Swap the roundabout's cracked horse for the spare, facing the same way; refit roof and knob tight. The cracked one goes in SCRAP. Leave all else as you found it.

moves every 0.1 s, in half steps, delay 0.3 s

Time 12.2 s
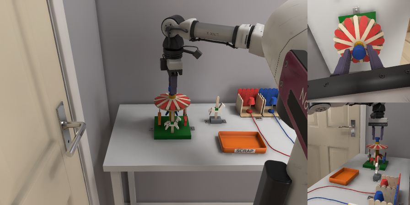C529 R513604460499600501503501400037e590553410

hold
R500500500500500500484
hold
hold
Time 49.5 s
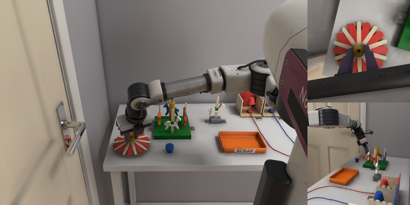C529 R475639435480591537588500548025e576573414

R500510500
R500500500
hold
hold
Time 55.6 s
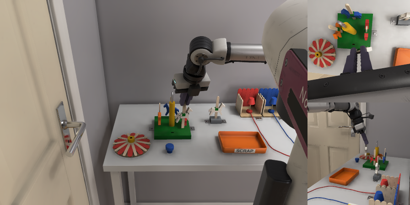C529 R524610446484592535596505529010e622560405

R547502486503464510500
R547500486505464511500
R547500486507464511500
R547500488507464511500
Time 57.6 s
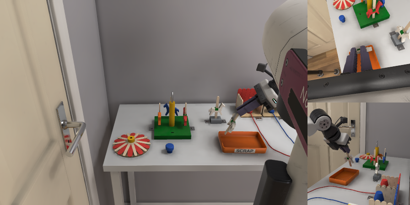C529 R569614434427567511515500599010e665609362

hold
R500514500
R500530500
R508542497500500498500
R518544496500502496500e500524480
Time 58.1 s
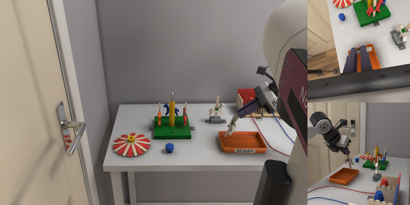C529 R569616434427567511514500599010e665610362

R532542494499500488500
R540542495498500480500
R542546495497500472500
R538550495494500468500
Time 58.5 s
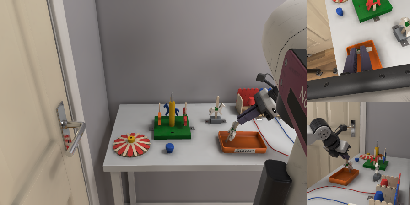C529 R571623434428568511515500599010e665613359

R534554496494500466500
R528556497496500466500
R520552498496500470500
R514544496497500474500
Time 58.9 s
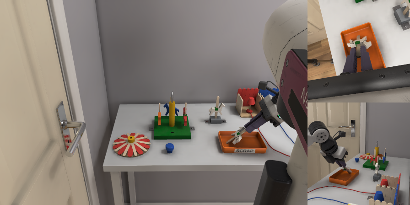C529 R579631433439579509515500599010e667610357

R510536499498500480500
R506526499498500484500
R504514500
hold
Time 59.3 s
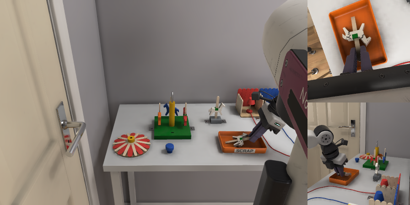C529 R583641432456590507515500599010e667604360

hold
R500500500
hold
R500500500500500500512
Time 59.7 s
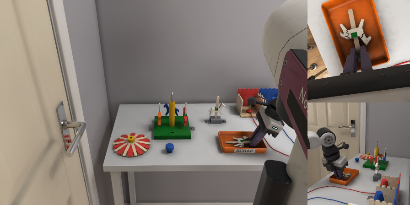C529 R584645432463593506515500599010e667602362

hold
hold
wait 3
R500490500
R500468500
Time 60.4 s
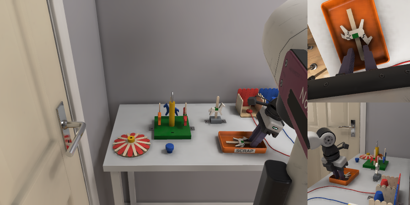C529 R584645432463593506515500599022e667602362

R497442504500504498500
R493422511498510496500
R488424520493518495500
R484448530491528495500
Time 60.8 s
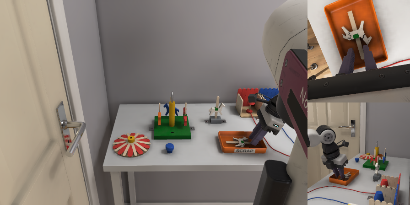C529 R584641432463593506515499599022e667601362

R478472535491534493503
R476484537493538493500
R476484537493538493500e473476544
R478484537493538493500e475476539
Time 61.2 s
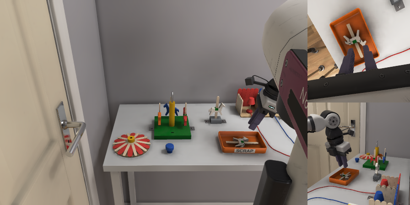C529 R582628436467594507529503596022e665591369

R478484537495538493500
R478486537495538493500
R476484537495538495500
R476484537497538494500
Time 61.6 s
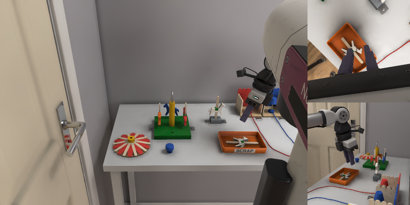C529 R577625444474596510553506584025e660585378

R478484537497538494503
R478484537497538494500
R478484537497538494500
R476484537500538496500
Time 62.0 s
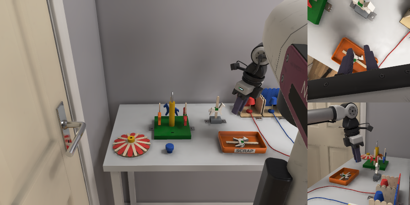C529 R572621451481597513574505567025e654579386

R476484537502538496500
R479484539502538496500
R479484539502538496500
R478484537502538496500
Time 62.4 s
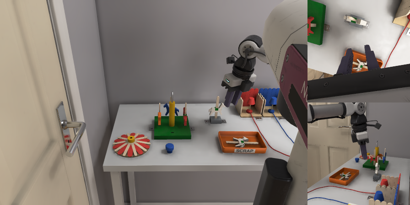C529 R567618459488598516589504545028e646573392

R478484535502538496503
R478484533504536498500
R481486528504530498500
R487490522502522498500
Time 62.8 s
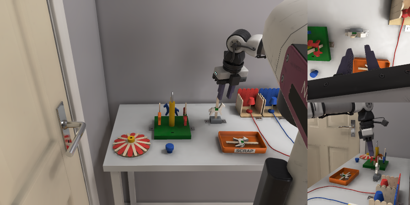C529 R563615466495598519598501520028e638568398

R494494513502512498500
hold
R500500502
hold
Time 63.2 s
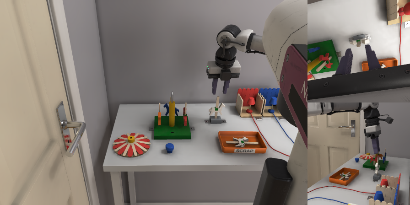C529 R560612471500598520600500501031e630565402

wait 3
R500514502500502502495
R500528504
R503540506500502500494
R503542506500502500494
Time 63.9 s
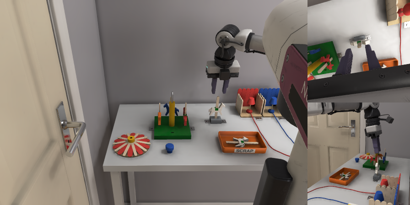C529 R559612472501598521600499500031e629565403

R500538504500502500496
R500528502
hold
R500504500
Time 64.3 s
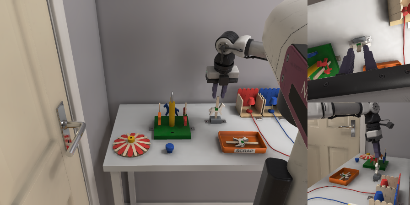C529 R560619473500598521600500499022e630568403

hold
R500500500500500500494
hold
R500500500500500500495
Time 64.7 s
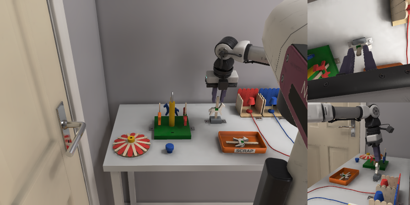C529 R560623473501598521600500498021e630570403

hold
R500500500500500500497
hold
hold
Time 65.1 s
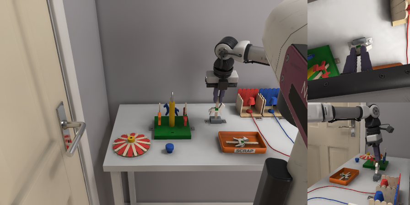C529 R560623473500598521600500498010e630570403

hold
R500488500
R500468500
R497444490
R491428475
R478424454
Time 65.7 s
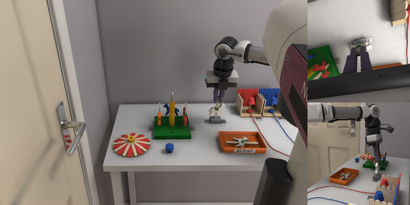C529 R560622473500598521600500498009e630570403

R460432432
R438448421
R420464421498498500500e465478510
R405482431
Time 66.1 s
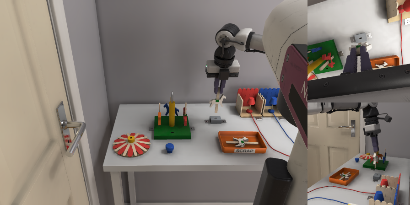C529 R558609468500598521600500498009e630563402

R396498442
R390512457
R388526471
R396544490
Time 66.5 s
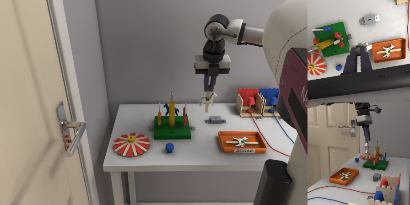C529 R543601453500598521600500499009e624557403

R412560505
R439564509500500500500
R468556506
R490538503
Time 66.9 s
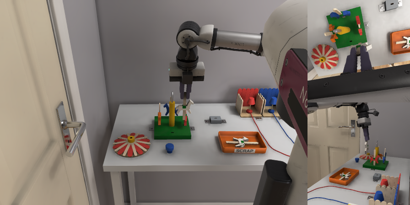C529 R521606447500598520600500499009e608558409

hold
hold
hold
R500500500
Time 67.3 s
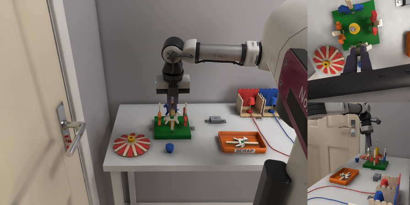C529 R513617448501598520600500499009e600563412

R500502500
R500506500
R500508500
R500508502
R500508500
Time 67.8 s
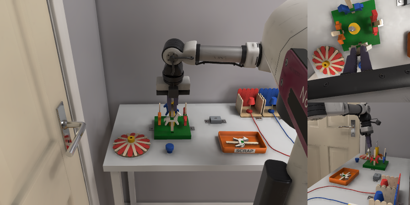C529 R513618448500598520600500499009e600563412

R500508500
R500510500
R500512500
R500500500
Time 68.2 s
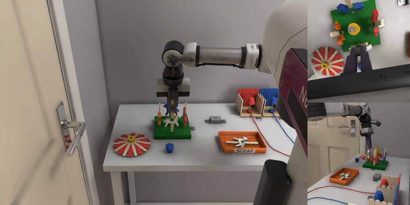C529 R513619448500598520600500499009e600564412

hold
hold
hold
hold
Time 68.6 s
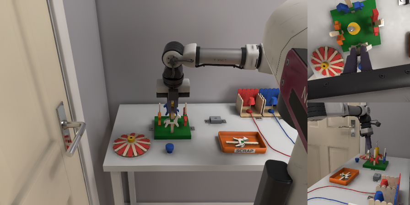C529 R513620448500598520600500499009e600564412

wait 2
R500498500500498500500
R500496500
R500496500500498500500
R502496500
R502500500
R500504500
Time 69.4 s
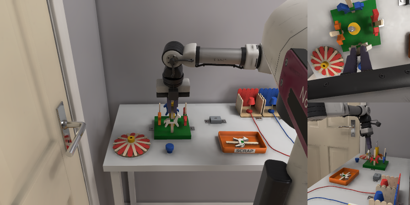C529 R513619448500598520600500500009e600564412

R500510500
R500512500
R500512500
R500512500
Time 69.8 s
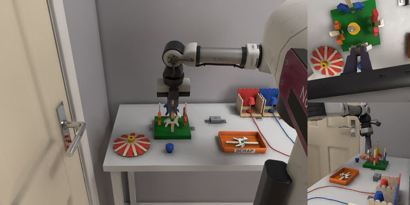C529 R513619448500598520600500500009e600564412

R500514500
R500514500
R500510500
R500500500
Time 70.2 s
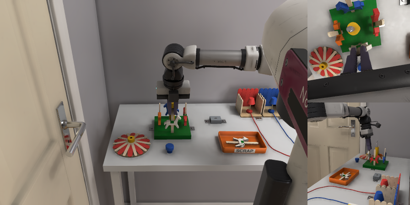C529 R513622448500598520600500500009e600565412

hold
hold
hold
hold
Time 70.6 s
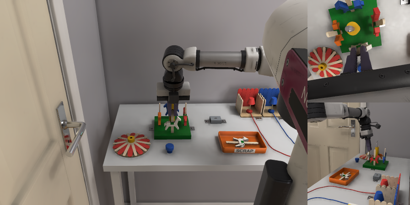C529 R513623448500598521600500500009e601565412

hold
R500500500500500500514
hold
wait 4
R500496500
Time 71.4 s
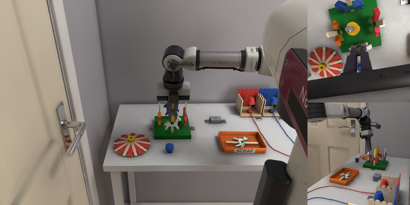C529 R513623448500598520600500500013e601565412

R500476496
R495458491502498502504
R473460477504488503500
R448478468508478503505
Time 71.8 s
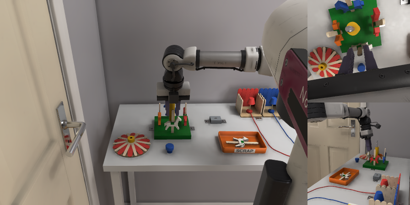C529 R513622448500598520600500500023e601565412

R423512463511470505500
R411536462513466505505
R409550463515464504500
R409550463517464506505
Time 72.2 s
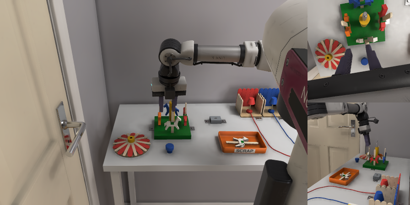C529 R506616443496597524599502510032e599562412

R415548464517466506500
R423542467517470504500
R441532475514476502500
R460522483510484501500
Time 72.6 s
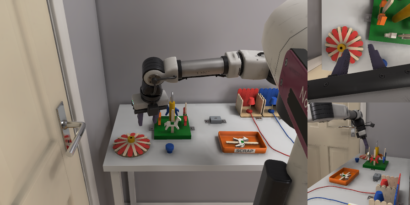C529 R488625436486594532594502534042e588566413

R481510492
R494504497500498500503
hold
hold
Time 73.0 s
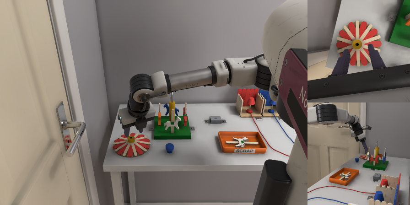C529 R477631431480591537588500548042e579569414

hold
hold
hold
R493518511500500500496
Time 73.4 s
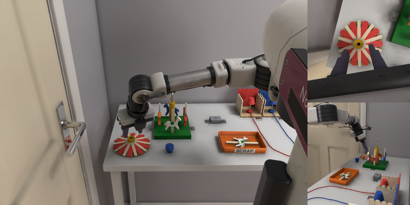C529 R477631431480591537588500548045e579569413

R489536522500500502495
R490546519
R493540511
R497526504502500500500
hold
R500500500
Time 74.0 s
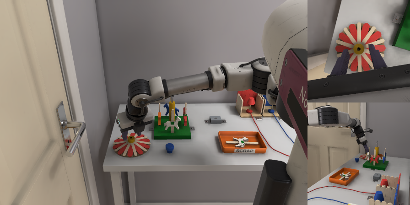C529 R475637434479591537588501548045e577573414

hold
R500500500500500500460
R500500500
hold
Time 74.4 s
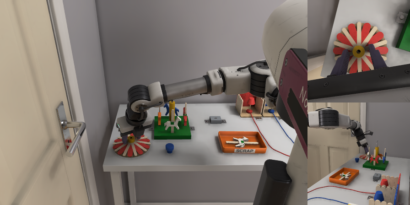C529 R475640435479590537588500548040e577574414

R500496500
R500476500
R500450502
R507420505
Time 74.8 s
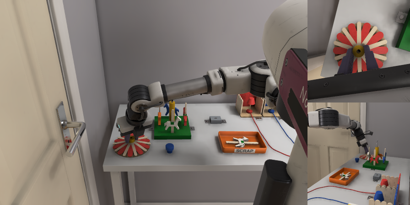C529 R475640435479590538588500548025e577574414

R518400512
R531390520
R542392529
R550396534
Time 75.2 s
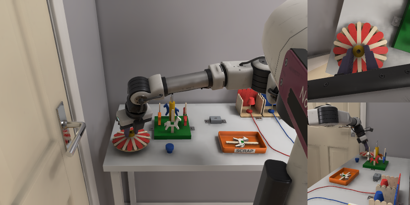C529 R475632435479590538588500548025e578570414

R555400540
R564408543
R572418548
R583436554
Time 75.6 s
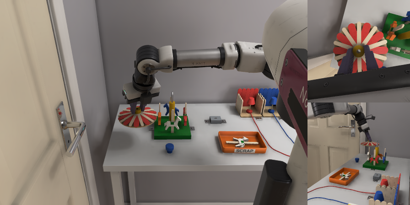C529 R483610440479590537588500548025e586560412

R590454560
R588484560
R579508555
R552530534
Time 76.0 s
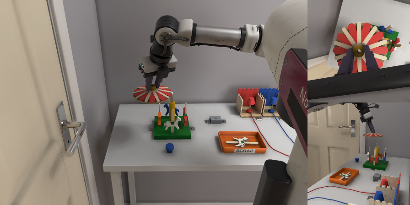C529 R497593449479590538588500548025e597553409

R524536515
R504526502
hold
R500500500
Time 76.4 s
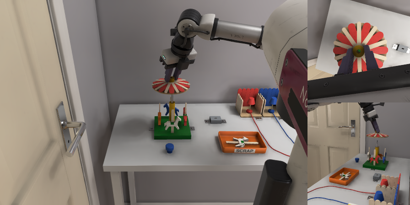C529 R513593460479590537588500548025e609555408

R500500500
hold
R500502500
R500508500
R500514500
R498516500
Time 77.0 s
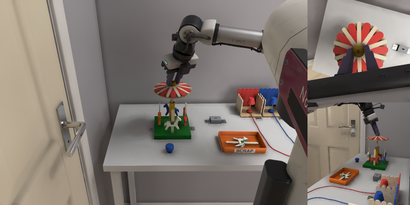C529 R513597460480590538588500548025e610557408

R500522500
R500530500
R500538500
R500538500
